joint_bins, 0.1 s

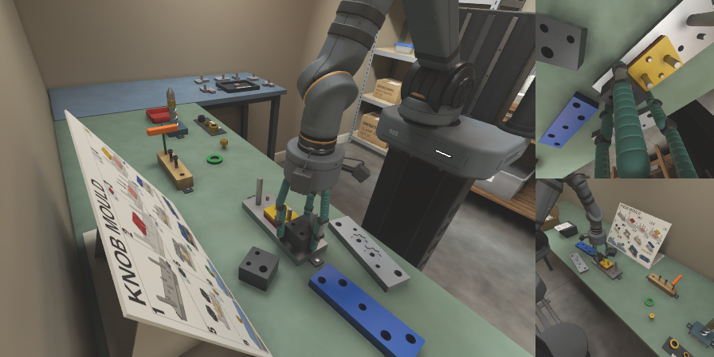R joints -20 24 33 127 -6 24 -11, 505 27 859, 0 0 -100, 1 -100 0, 68. Torso joints 761. Base. Camera 833 315 1266, -52 -66 -55, -81 58 7

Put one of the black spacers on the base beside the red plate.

128 128 129 128 128 128 128 155 128 128 128 128
